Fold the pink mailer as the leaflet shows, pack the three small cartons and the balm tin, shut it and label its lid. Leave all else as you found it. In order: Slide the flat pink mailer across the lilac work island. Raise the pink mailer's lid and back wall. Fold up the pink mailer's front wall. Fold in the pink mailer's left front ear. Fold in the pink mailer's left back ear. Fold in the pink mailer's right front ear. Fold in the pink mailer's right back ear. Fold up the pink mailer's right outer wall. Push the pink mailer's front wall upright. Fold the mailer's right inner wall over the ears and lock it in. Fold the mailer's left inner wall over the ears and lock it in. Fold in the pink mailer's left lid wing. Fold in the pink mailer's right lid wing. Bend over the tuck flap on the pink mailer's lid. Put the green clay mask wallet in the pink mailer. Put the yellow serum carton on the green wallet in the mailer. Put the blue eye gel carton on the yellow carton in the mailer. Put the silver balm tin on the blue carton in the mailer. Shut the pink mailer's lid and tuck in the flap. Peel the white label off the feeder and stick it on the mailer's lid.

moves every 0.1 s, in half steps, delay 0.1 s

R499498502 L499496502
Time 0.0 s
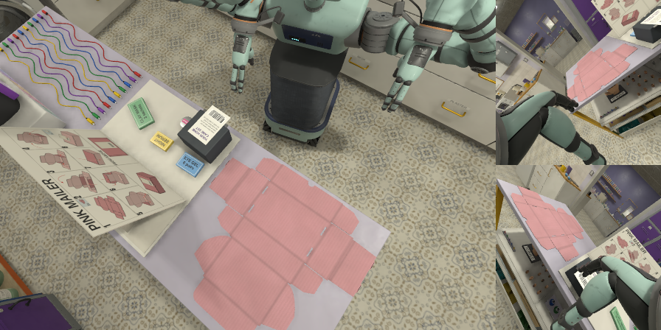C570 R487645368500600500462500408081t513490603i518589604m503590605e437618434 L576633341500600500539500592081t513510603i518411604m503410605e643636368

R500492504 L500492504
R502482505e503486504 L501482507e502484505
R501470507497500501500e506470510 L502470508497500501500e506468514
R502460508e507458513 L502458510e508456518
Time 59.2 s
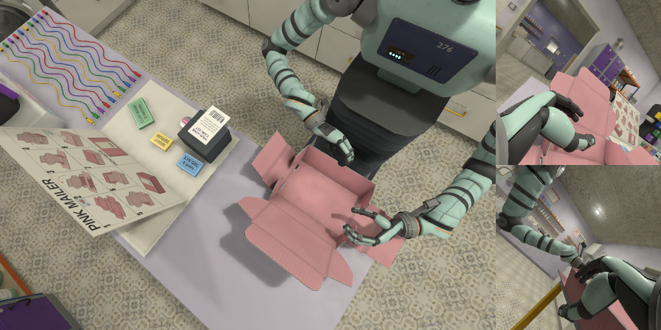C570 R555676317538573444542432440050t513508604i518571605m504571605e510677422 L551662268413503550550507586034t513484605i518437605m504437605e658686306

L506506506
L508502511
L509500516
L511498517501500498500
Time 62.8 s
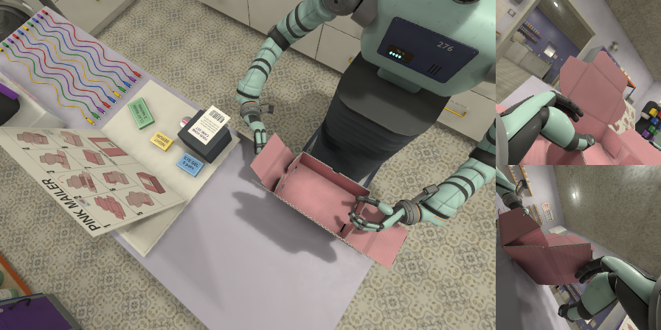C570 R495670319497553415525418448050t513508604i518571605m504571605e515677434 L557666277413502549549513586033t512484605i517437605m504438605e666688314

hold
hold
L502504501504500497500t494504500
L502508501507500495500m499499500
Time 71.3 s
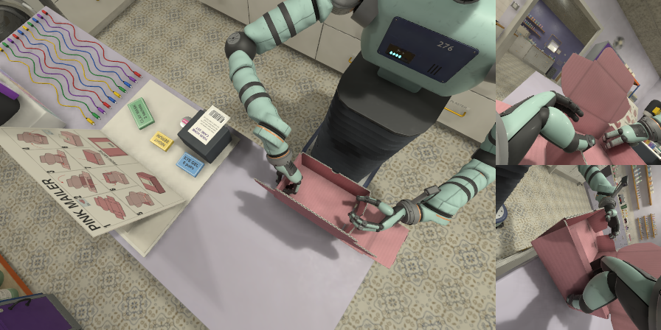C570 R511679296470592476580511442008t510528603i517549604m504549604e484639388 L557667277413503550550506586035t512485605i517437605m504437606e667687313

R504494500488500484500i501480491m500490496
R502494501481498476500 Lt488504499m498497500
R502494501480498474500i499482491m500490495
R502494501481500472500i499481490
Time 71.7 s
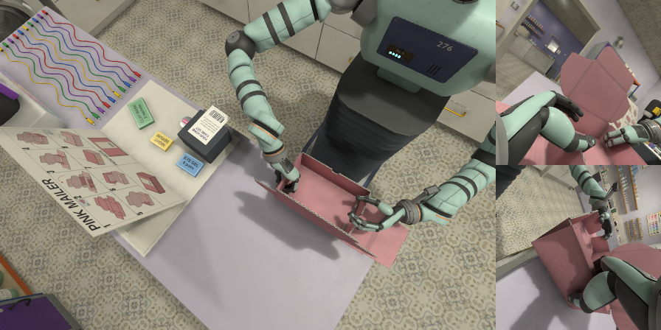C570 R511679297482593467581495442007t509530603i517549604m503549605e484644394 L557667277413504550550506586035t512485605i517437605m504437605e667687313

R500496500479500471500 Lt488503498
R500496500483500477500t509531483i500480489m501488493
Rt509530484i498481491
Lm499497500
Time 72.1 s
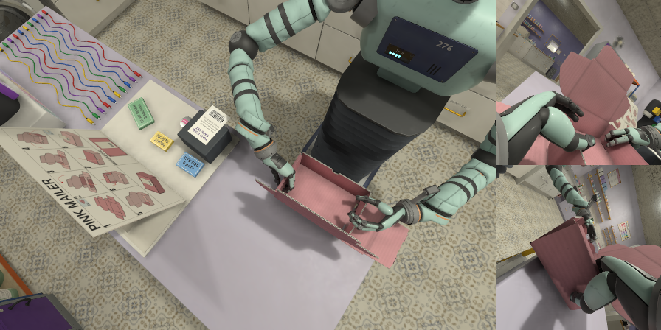C570 R511678297498590456578474443005t508532602i519549604m504551605e486649399 L557667277413504550550507586034t512484605i517437605m503437605e667687313

R506498497498500499500t508529484m500486492
hold
R505498498t509528485i499480489 Lt489504498
R504498497499498506500t508523489i499484492m499489494
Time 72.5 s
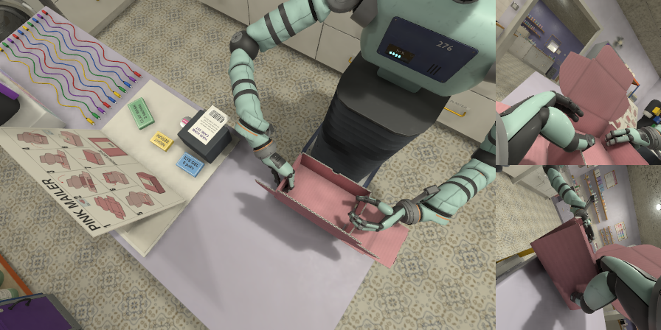C570 R511678297498589455578473443005t507532601i518549605m505551605e486649399 L557667277413503550550506586034t512484605i517437605m504438605e667687313

R503500495501498523500t507517493i500488494m499491495
R504500493501500537500t506513496i500490496m499493497
R506500497498500542500t506510498i501491497m500493497
R507502499494502537500t504508498i499494498m500494497
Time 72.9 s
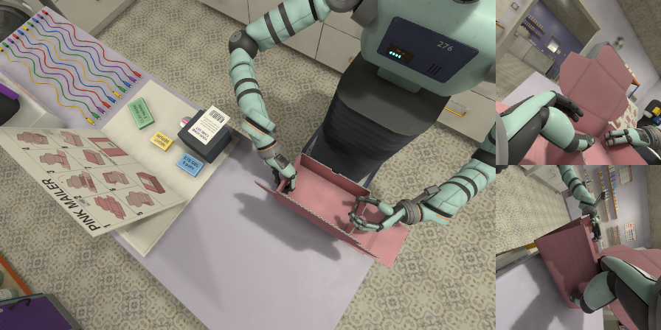C570 R510679296480587455582490443008t509530603i518550605m503551605e485647397 L557667277413503550550506586033t513483604i517437605m504437605e667687313

R506504501488502527500t503505499i499497499m500497498 Lm498497500
R504506502482500520500t502506498i499498499 Lt488505499
R503506504481500515500t501506498m501498499
R501508503485500510500t501504499i500498500m500499500
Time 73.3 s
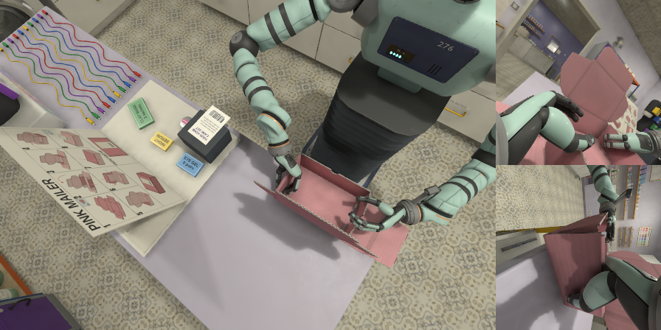C570 R511679296463576447582500443010t510528604i518551605m503550605e486651400 L557667277413503550550507586034t512484604i517437605m503437605e667687313

Rt500501500i500499500m500499500 Lt489505499
R499508502496498503500t499500500i500501500m500501500 Lt489504499
Rt500500499m500502500
Rt500499500i500502500m500503500
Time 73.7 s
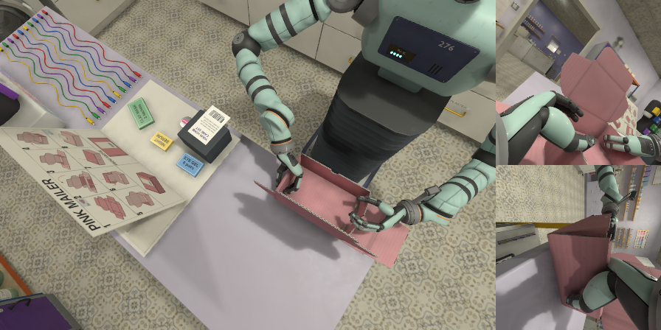C570 R511679296461573444582501443014t510525604i518552605m503551605e487651400 L558667277413503550550507586034t512484605i517437605m503437605e667687313

Ri500502500 Lm499497501
Rt500499500
Rm500501500 Lt490503499
R496510503
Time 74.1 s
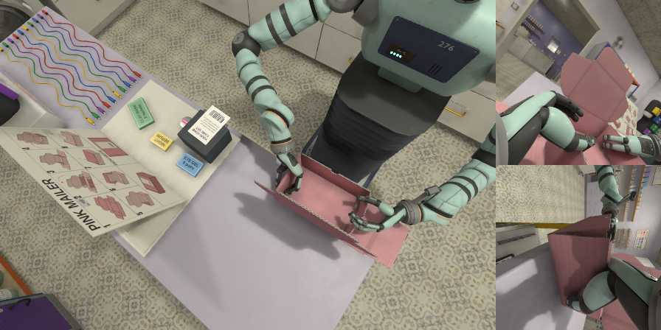C570 R511679296461573444582501443018t510524604i518555605m503554605e487651400 L558667277413503550550506586035t512484605i517437605m503437606e667687313

R496516503 Lm499498500
R496520503
R496524503i500499499 Lm499499500
R495526502t500501500 Lt490504499
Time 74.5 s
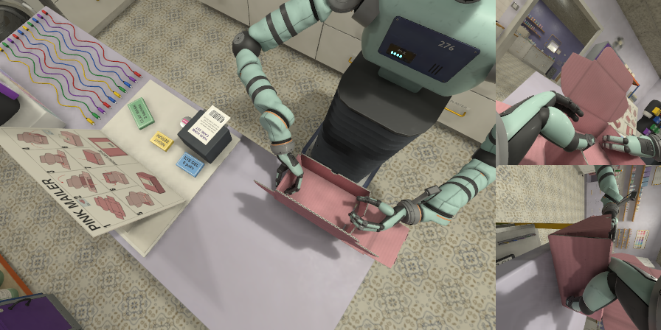C570 R512680296461574445582501443019t510523604i518555605m503554605e487651400 L558667277413503550550506586034t512483605i517437605m503437605e667687313

Lt490505499
R493518501 L494508503
R493504501t501502499 L489506508
R493494501t502496500i500505500m500506500 L487496507t489510498i500496500m498494500
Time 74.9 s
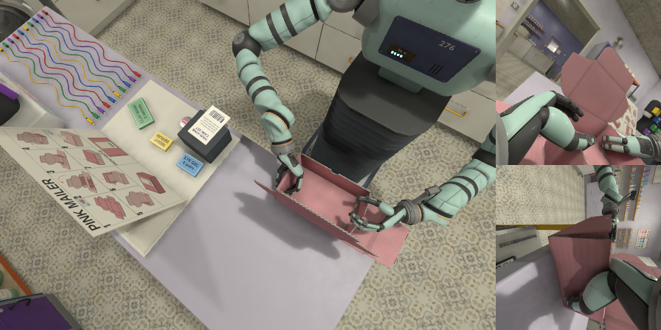C570 R512680296462575446582501443019t509523604i518555605m503554605e487651400 L557667277413503550550506586033t513483605i517437605m504437605e666687313

R495486502t503494500i500506500 L493474505t489515497i500492500m498489499e487504502
R496482503i500506500 L505462498487506500500t491515497m498488499e503492477
L527468483460516499500t498510499m500495500e529468441
Rm501501500 L546480470440524498500t507499501m502501500e537458431
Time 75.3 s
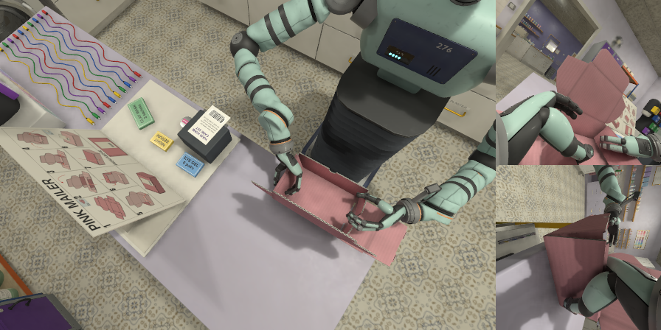C570 R510678296461573444582500443031t512518604i518563605m503560605e486650401 L557662277415509553553513584056t503497602i518430605m502427605e668685307

L552484466435528499500t509494502e523464444
Rt501503500m500499500 L551490468433528498500e513472459
Rt501507499i499497500m500498499 L551494477434528496500t504496501m500501500
Rt500505500m500498500 L551500489434528496500
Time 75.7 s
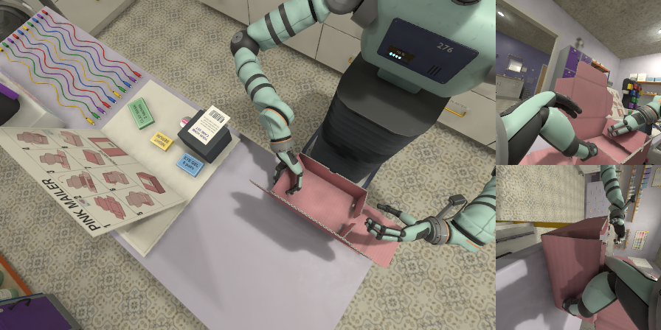C570 R511677296460572443582500443031t513518604i518564605m503560605e486650401 L569661270427539557569547555052t511493604i518430605m504429605e673678297

Ri500497500 L554508501434528496500
L552514512434526496500
Rm500499500 L549520524434528496500
L545524531433528494500
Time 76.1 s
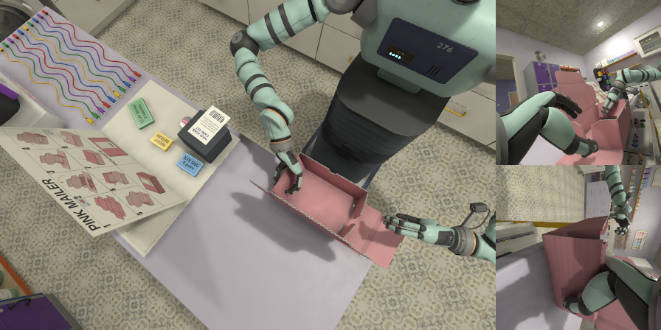C570 R511677296460572443582500443028t513520604i518563605m503559605e486650401 L581664270439567543577563511050t512492605i518430605m503429605e679674295

L544524532433526494500
L535520528448522495500
L518510517474512498500
Rt500502500i500499500
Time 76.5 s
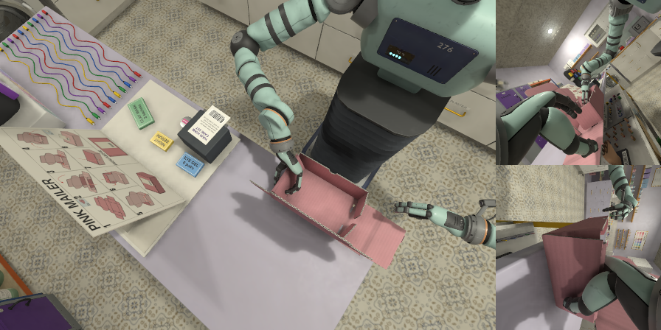C570 R511677296460572443582500443028t512520604i518563605m503558605e486650401 L589669275448583520578556471050t512492605i518430605m503429605e684672297

Rt500501500
hold
Ri500499500
Rt500501500
R501498503
R500498504
hold
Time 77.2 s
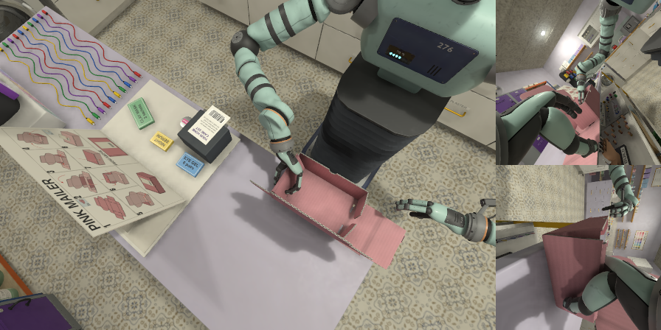C570 R511677296460572443582500443029t512520605i518563605m503558605e486650402 L589670275448583520578556470050t512492605i518430605m503429605e684672297

Ri500499500m500501500
hold
Rm500499500
R495508502500502500500m500499500
R490516502i500499500
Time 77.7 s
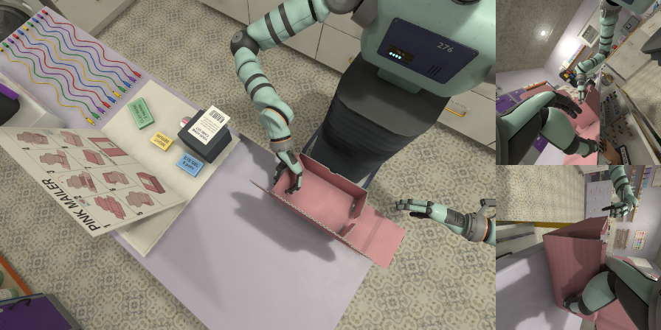C570 R510678296460572443582500443029t512520605i518563605m503559605e486651402 L589670275448583520578556470050t512492605i518430605m503429605e684672297

R492518502
R496518503
R496522503499500502500
R495526502
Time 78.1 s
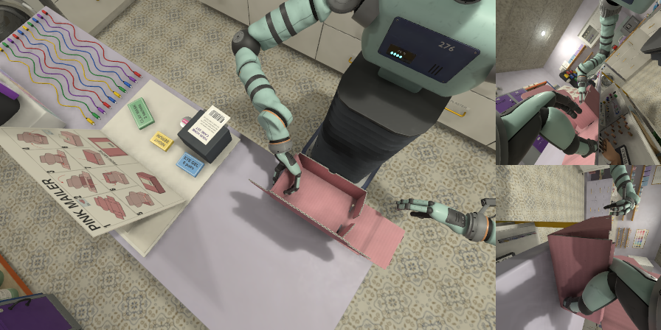C570 R510680296460573445582500442028t512520605i518563605m503559605e487651402 L590670275448583520577556470050t512492605i518430605m503429605e684672297

R495526502
hold
hold
hold
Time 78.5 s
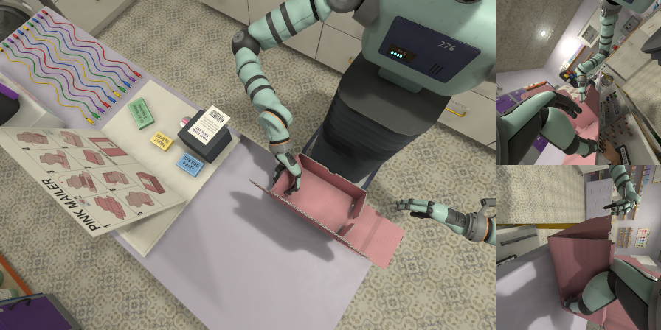C570 R510680296461575446582501442029t512520605i518563605m503559605e486650401 L590670275448583520577556470050t512492605i518430605m503429605e684672297

R493508501t501503499i500497499m500498499
R491496500494500503500t502515496i500489498m500494498
R492494498509500496500t503528489i499481495m501490496
R494494494527502487500t504536483i499476492m501487495e491470461
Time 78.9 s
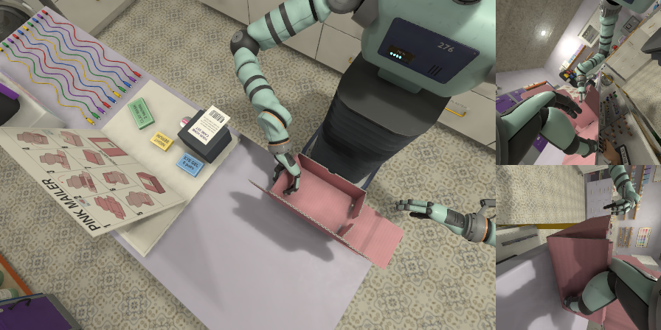C570 R509680296463578450581502442021t513525604i518559605m503557604e485648399 L589670275448583520578556470050t512492605i518430605m503429605e684672297

R498492495539502482500t504530486i499480493e492462446
R502490496540500480500t503522491i500485495m500490497
R503492499524500488500i500486496
R500496500507500495500m500491498
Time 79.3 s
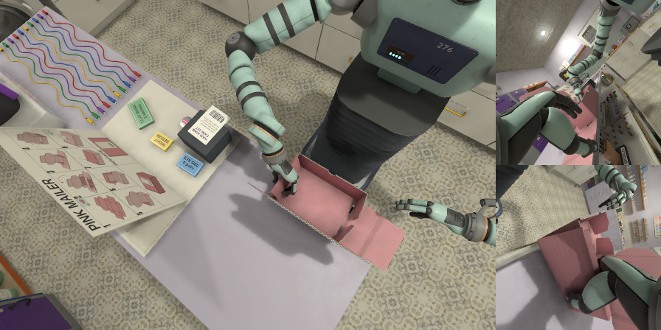C570 R509679296473592473582507443018t513526603i518557604m503556604e484641390 L590670275448583520578556470050t512492605i518430605m503429605e684672297

R496496503494500490500t502522491
R495496504485500481500t502524489i499485495m500491497
R494496506483500477500t503527487i499482493m501489496
R495496504483500477500t504530485i499480492m501488495
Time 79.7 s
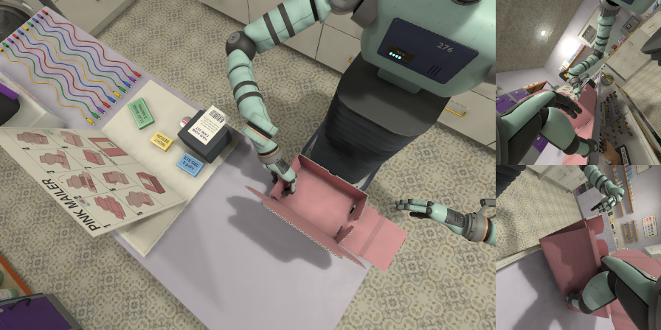C570 R509679296485592465582492443016t512528603i518557605m503556605e484644394 L589670275448583520578556470050t512492605i518430605m503429605e684672297

R497496505482502474500t505530484i499478491m501486494
R497496505483502477500t505529485i499479492
R498496504489500487500
R499496502496500495500t504523489i500483494m500488495
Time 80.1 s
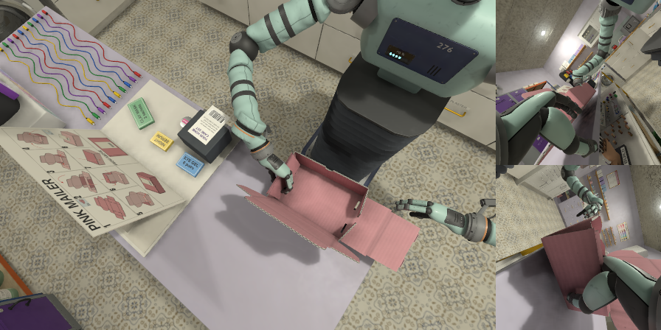C570 R509678296498589455579473445015t512529603i518557604m504556605e486650399 L589670275448583520578556470050t512492605i518430605m503429605e684672297

Rt503519492i500486495m500490496
R502498501
R502498501502500501500 L501496503
R504498502507500508500 L503492506
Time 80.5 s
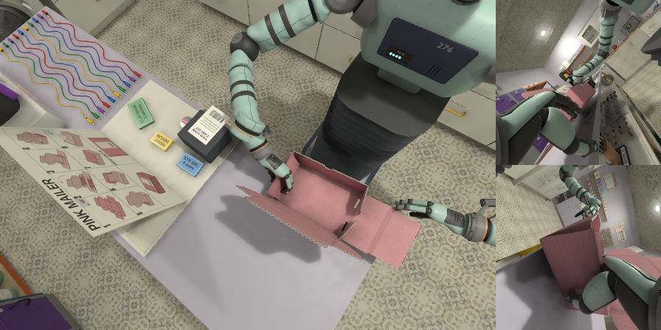C570 R509678296498589455579473444016t512528603i519557605m504556605e486650399 L589670275448583520578556470050t512492605i518430605m503429605e684672297

R504498500513500518500 L508486511
R505498498515500524500 L510484512
R505500498517500523500 L504480509t500503500i500497500m500497500e498498495
R505500498517500523500 L475460496497504494500t500509500i500491500m500492500e475480453
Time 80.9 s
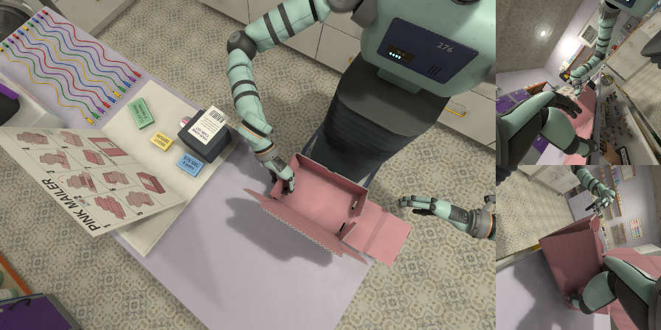C570 R509679296484592466581493442016t512528603i519556604m504556605e484644394 L591666277448583520578556470051t512492605i518429605m503428605e685671297

R504500500516500522500 L443440483492508485500t500514500i500486500m500487500e448452406
R502500501510500512500 L423440484488510476500t501516498i500487499m500484500e425432390
Rt504521492i499488496 L410450490485512469500i500492499m500489500e405422393
L402466500481512467500i500495499e387424410
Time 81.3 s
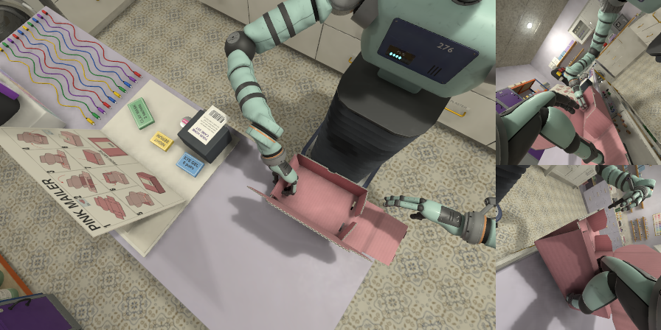C570 R509679296474593472581505442016t513527603i518556604m504555604e484640390 L575656273465592516583538460081t513508604i518414605m503412605e670657274

L400482510481512467500t500502500e376432434
L399496519481514467500e368442454
L400508526483514468500
L405522533485510474500
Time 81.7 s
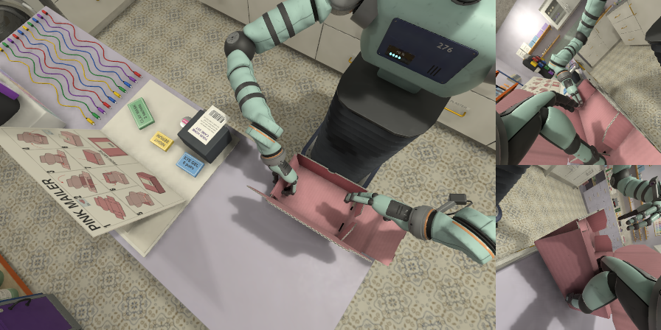C570 R509679296474593472581505442016t513527603i518556604m504555604e484640390 L554655276491599506585511448081t513511603i518411604m503411605e642644264

L418528535489506483500
L451518524493504492500
L485504510
hold
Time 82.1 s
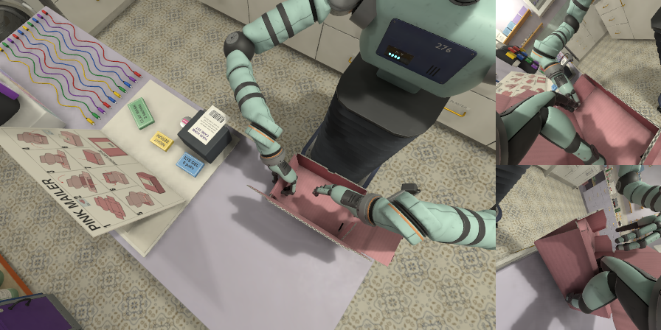C570 R509679296475593472582505442016t513527603i518556604m504555604e484640390 L542660280500600500583500445081t513510603i518411604m503411605e628641265

hold
hold
hold
L502498501
L503498499
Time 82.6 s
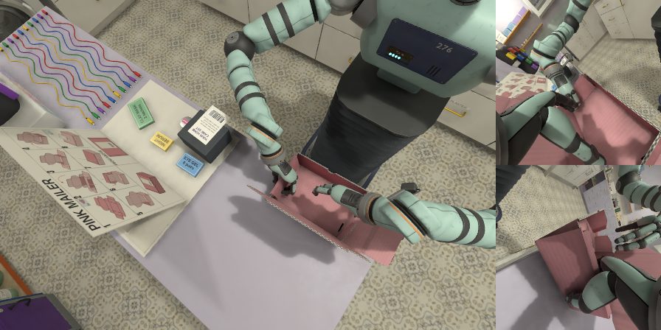C570 R509679296474593472581505442016t513527603i518556604m504555604e484640390 L543660280500600500583500445081t513510603i518411604m503411605e629641265

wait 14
Rt503522491m500492498
hold
hold
hold
L495534504500498500500
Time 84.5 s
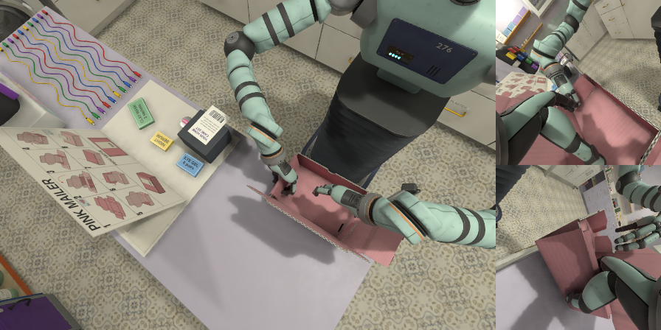C570 R509679296474593472581505442016t513527603i518556604m504555604e484640390 L543660280500600500583500445081t513510603i518411604m503411605e629641265

L489572508
L487584507500498500500
L489580508e495554531
Rt503525488i499486495m500491496 L494556506499498502500
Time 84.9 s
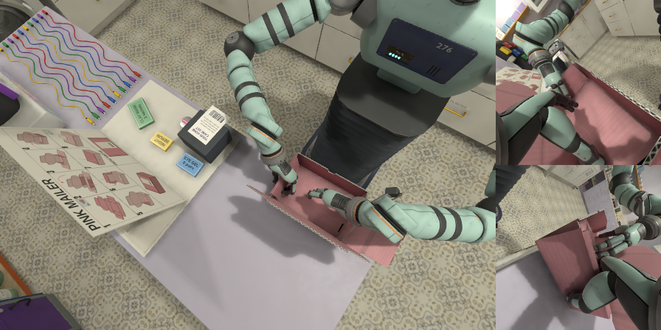C570 R509679296475593472581505442016t513527603i518556604m504555604e484640390 L540677281500600501584500446081t513510603i518411604m503411605e628652270

Rt504528486i499483494m500489496 L499532502
Rt504527487i499484494m500490496 L502520501
Rt503521491i499488496m500492497 L502516501
R500492500494500494500 L504514502
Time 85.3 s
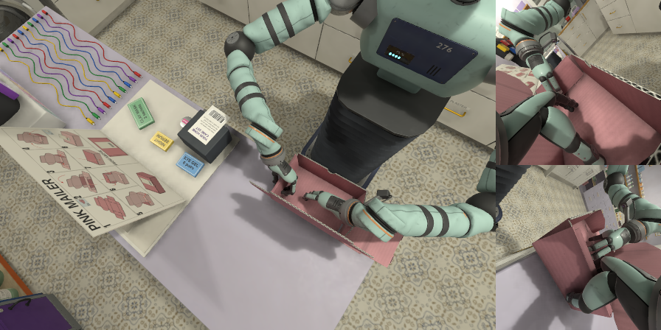C570 R509680296474593472582505442015t513527603i518555604m504555604e484641390 L539682282498600501584502446081t513510603i518411604m503410604e629656272

R499492502490500485500t503523490i499487496
R498492504489500483500t503527487i499485494m500490496 Lm501500502
R497490501487500482500t504530485i500483494m500489496
R497490501486500484500t504531484i500482493m500488495 Lm501500502
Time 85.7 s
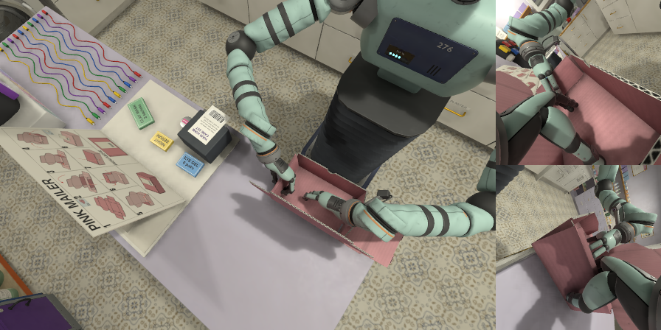C570 R509679296486592464581490443014t513528603i518555604m503555604e484644395 L539682282497600501585503447081t512511603i518411604m503410605e629656272

R499490502486500484500t504533482i499479492m501485494
R499488502487502482500m501484494
R499488502489502483500t505533482
hold
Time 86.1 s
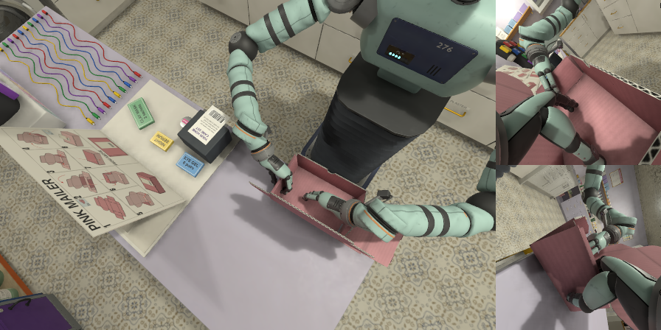C570 R508679296498590456579475444013t511528603i515553604m504554606e486649399 L539682282497600501585503447081t513510603i518411604m503410605e629656272

R501490503497500496500 Lt501500500m502500502
hold
hold
hold
hold
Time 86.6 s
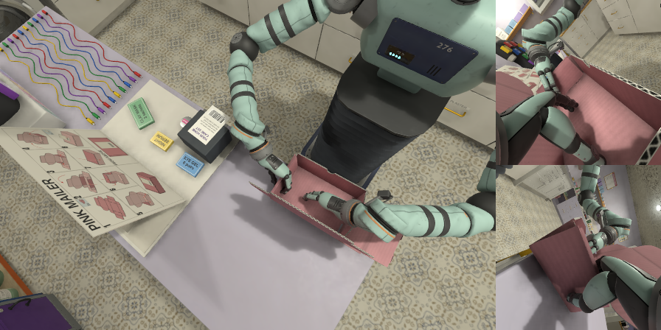C570 R508679296499589455579473444013t511528603i515553604m504554606e486650399 L539682282497600501585503447081t513510603i518411604m503410605e629656272

Rm501484491
Lm502501501
hold
Rt505529486i502483493m499486493 Lm502501501
Rt502513496i501493498m499494498
R502492501499500502500t499500500i499500500m500501500 Lt500501499
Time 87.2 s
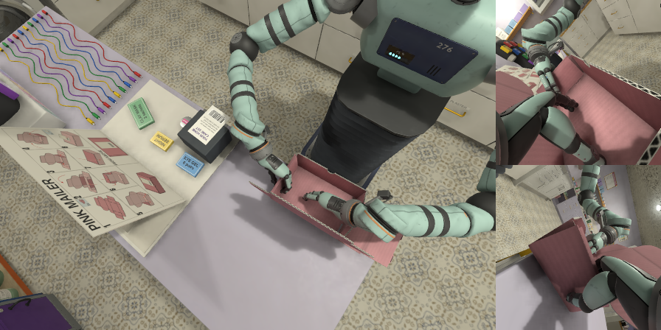C570 R508679296499589455579473444014t513527604i518553605m505554606e486650399 L539682282497600501585503447081t513510603i518411604m503410605e629656272

R504494497510498515500t499499500i497501500
R506498494523498533500 Lm502502502
R506502492530498541500t499502499 L502512501t501500500
R505504491530498541500t500504500i502499500m498497499 Lt501499500
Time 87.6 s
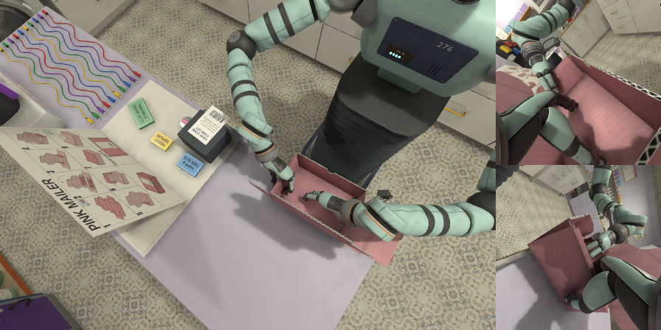C570 R509679295480593468582498443019t513524604i515555605m505555606e484642392 L539682282497600501585503447081t513511602i518411604m503410605e629656272

R501504494521498529500t502519494i502490497m499492497 Lt501498501
Rt504533486i501481493m499488495 Lt501497501
R500500500t504538479i500478490m500488494 Lt501496501
Lt501495501m502503501
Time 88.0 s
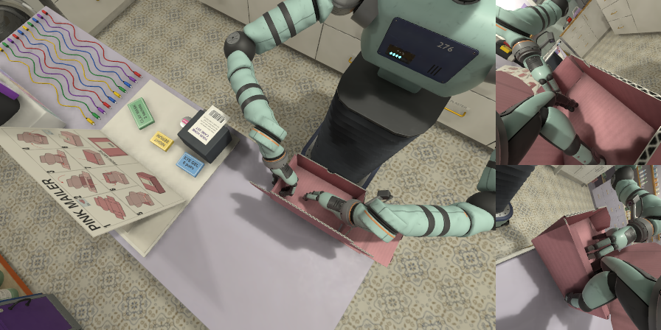C570 R508679295468592476582514444009t514528604i516550604m503550604e484638386 L539682282497600501585503447081t513510603i518411604m504410606e629656272

R503498499494500490500i500480491m501490496 Lt501495501
R502496501488500480500m501490496 Lt501495501
R500494500484500475500t504533481i501482491
R500494500482500474500
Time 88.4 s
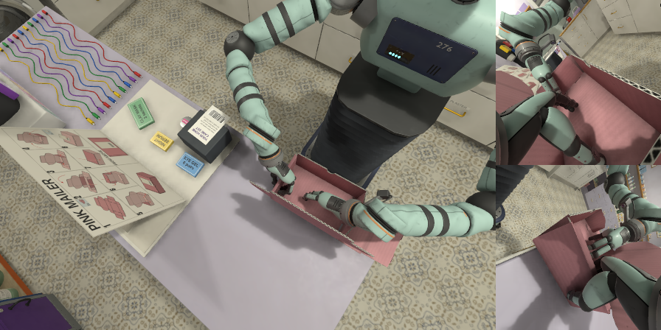C570 R507679295478593470583501444005t513531603i518548604m504549604e484641391 L539682282497600501585503447081t514509603i518411604m504411605e629656272

R501494503480500474500
R499494502480500474500 Lt500497500
R499494502480500474500t505530483m500489494
R499492502482500474500 Lm502501501
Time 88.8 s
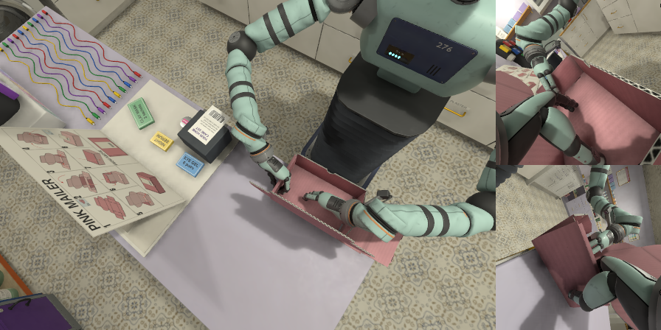C570 R507679296496590457581477445004t512533602i516549604m504550605e485648397 L539682281497600501585502447081t514509603i518411604m504410605e629656272

R500492500487500482500 Lt499496501
hold
hold
Lm502502502
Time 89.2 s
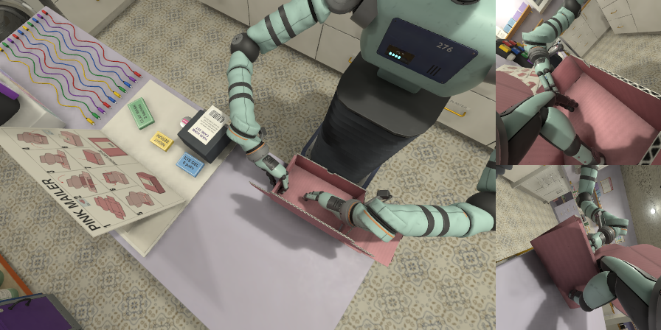C570 R507679296502588453579470446004t512533602i516548604m505550605e486650399 L539682281498600501585502447081t514508603i518411604m503410605e629656272

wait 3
Lt499497500
Rt506528484i501481490m500488492
hold
Lt498497501
hold
hold
Lm502502501
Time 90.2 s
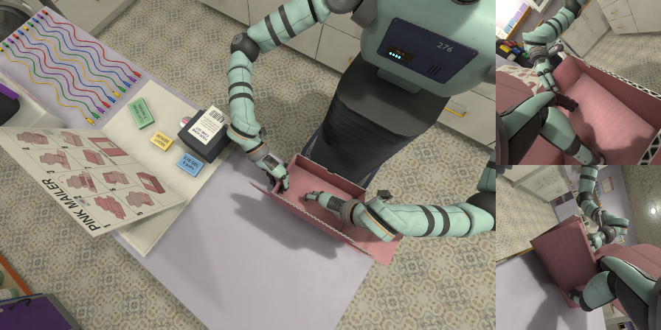C570 R507679295502588453579470446004t512533602i517548604m506550605e486650399 L539682282497600501585503447081t513508603i518411604m503410605e629656272

Lt498497500
hold
hold
Lt498498500
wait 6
Lm503503501
Rt507528484m499487493
hold
hold
hold
hold
R504492500501498514500t506526486i500483491m498488493 Lt497497500
R506494497504498534500t505520491i500487494m498490494
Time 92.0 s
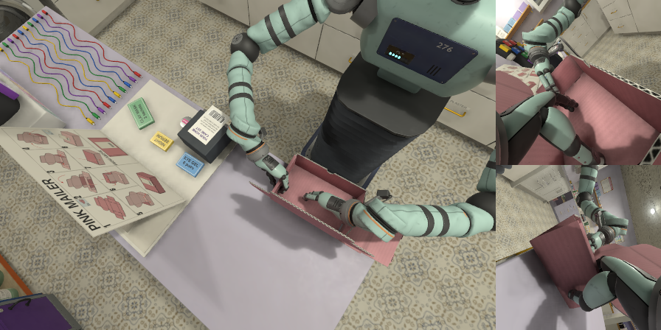C570 R507679295500588453579471446004t513533602i517548604m506550605e486649399 L539682281498600501585502447081t513508603i518411604m504410605e629656272

R509496496502500542500t505516494i500490495m498492495
R510498498498502542500t504513495i500492496m499493496
R509502500491502534500t503512496i500493497m499495497
R506504501484502526500t502512496i500494498m500496498
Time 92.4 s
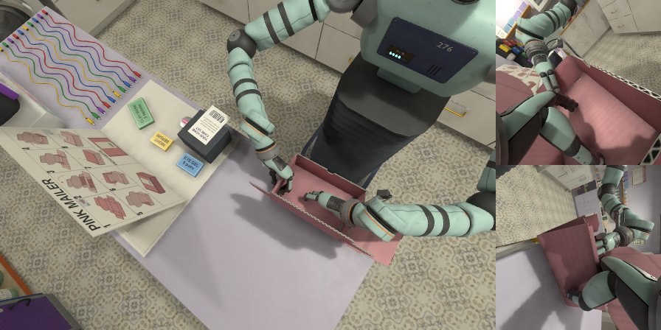C570 R507679295473584453584497446006t515531603i517548603m504549604e484646398 L539682281498600500585502447081t513508603i518411604m503410605e629656272

R504506505480500521500t502511496i500495498m500497498 Lm503503502
R503508504478500516500i500496499m500497499 Lt498498500
R501512503486500509500t501511497m500498499
R501518503t499511497i500497499
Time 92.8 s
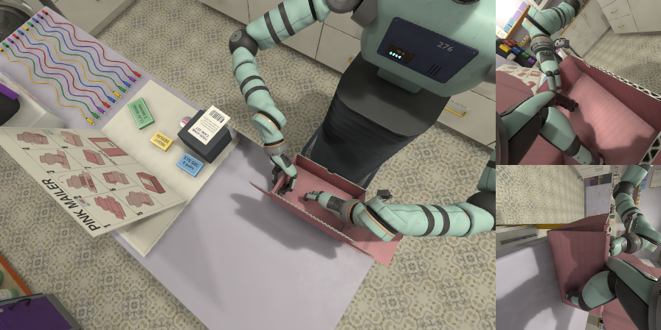C570 R508679295463573443584500445008t516529604i517549604m504549604e486650401 L539682281498600500585502447081t513507602i518411604m503410605e629656272

Rt498513496m500499500 Lt499499500
hold
Rt500513496
Lm503504502
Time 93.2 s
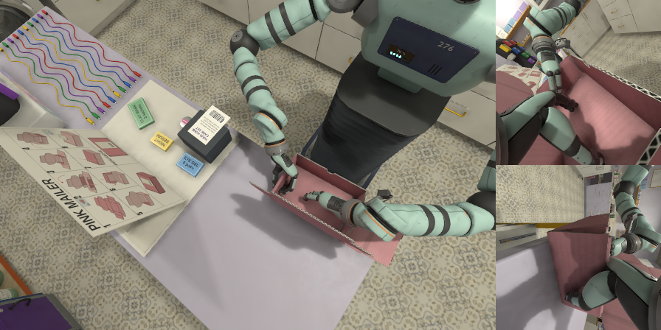C570 R508679295463574444583500445008t514528604i517549604m504549604e486649401 L539682281497600500585502447081t513507602i518411604m503410605e629656272

hold
Rt500512496
hold
Lt500498500m503504501
hold
Lm503505501
hold
Lt500499501
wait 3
Lt501498500
hold
Lm503505502
hold
